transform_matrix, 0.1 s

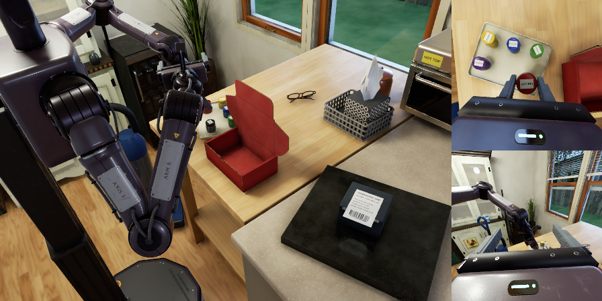R 392 -77 464, 42 91 -7, 91 -42 4, 110. L 560 157 135, 40 -6 -91, -14 -99 0, 44. Base. Camera 28 -921 887, 37 67 -64, 83 -55 -10
right matrix: -0.002 0.908 0.418 0.392 0.080 -0.417 0.906 -0.077 0.997 0.035 -0.071 0.464; gripper: 0.110
left matrix: 0.905 -0.142 0.401 0.560 -0.129 -0.990 -0.060 0.157 0.405 0.003 -0.914 0.135; gripper: 0.044
base: 0.000 0.000 0.000

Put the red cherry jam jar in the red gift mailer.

right matrix: -0.003 0.908 0.418 0.393 0.080 -0.417 0.906 -0.077 0.997 0.036 -0.071 0.463
left matrix: 0.897 -0.201 0.395 0.547 -0.183 -0.980 -0.083 0.106 0.404 0.002 -0.915 0.139; gripper: 0.033
